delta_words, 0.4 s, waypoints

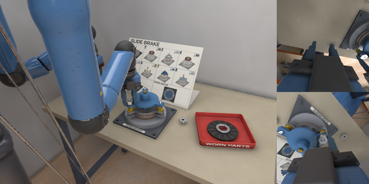R -59 471 704, 0 100 0, -95 0 -31, 32. L -223 434 836, 0 100 0, 88 0 -47, 45. Base. Camera 586, -2 52 85, 100 4 0

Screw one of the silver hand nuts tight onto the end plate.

R right 1 tipaway 0 open 13 L right 1 B500500500
